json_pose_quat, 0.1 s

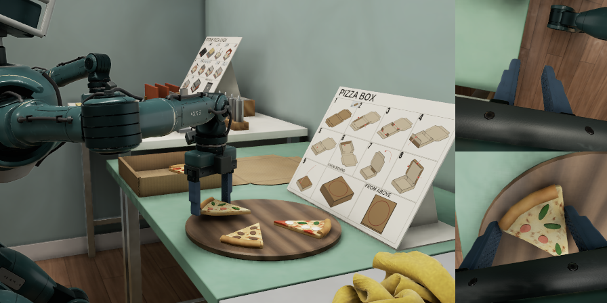R 427 -314 843, 0 0 -100, 92 40 0, 80. L 296 257 906, 0 -17 -98, -100 -1 0, 28. Base. Camera 57 -1303 1198, 37 90 -22, 92 -38 0
{"right": {"position": [0.427, -0.314, 0.843], "rotation": [0.002, -0.548, -0.836, 0.000], "gripper": 0.080}, "left": {"position": [0.296, 0.257, 0.906], "rotation": [0.062, 0.709, -0.700, 0.061], "gripper": 0.028}, "base": [0.000, 0.000, 0.000]}

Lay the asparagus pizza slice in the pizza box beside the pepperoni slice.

{"right": {"position": [0.425, -0.300, 0.871], "rotation": [0.000, -0.541, -0.841, 0.000], "gripper": 0.078}, "left": {"position": [0.297, 0.257, 0.906], "rotation": [0.063, 0.710, -0.699, 0.060]}}
